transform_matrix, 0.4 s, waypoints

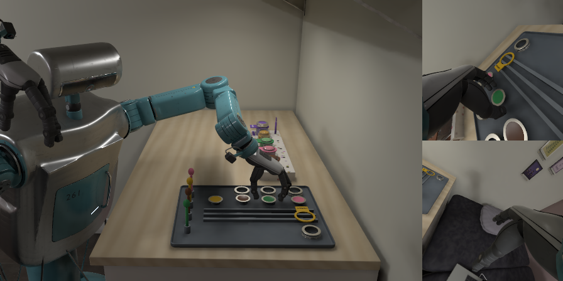R 445 -314 360, 0 0 -100, 100 0 0, 96, tips 15 -12 123, 21 106 124, 4 106 125. L 658 242 29, 2 1 -100, -91 -42 -2, 52, tips 15 -13 124, 24 -80 125, 6 -80 125. Base. Camera 984 -692 566, -45 82 -36, 88 48 0
right matrix: 0.000 1.000 0.000 0.445 1.000 0.000 0.000 -0.314 0.000 0.000 -1.000 0.360; gripper: 0.096; thumb: 0.015 -0.012 0.123; index: 0.021 0.106 0.124; middle: 0.004 0.106 0.125
left matrix: 0.416 -0.909 0.020 0.658 -0.909 -0.416 0.009 0.242 0.001 -0.022 -1.000 0.029; gripper: 0.052; thumb: 0.015 -0.013 0.124; index: 0.024 -0.080 0.125; middle: 0.006 -0.080 0.125
base: 0.000 0.000 0.000

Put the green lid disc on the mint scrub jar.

left matrix: 0.416 -0.909 0.021 0.658 -0.909 -0.416 0.009 0.242 0.001 -0.023 -1.000 0.021; gripper: 0.043; thumb: 0.015 -0.018 0.124; index: 0.024 -0.074 0.125; middle: 0.006 -0.075 0.125
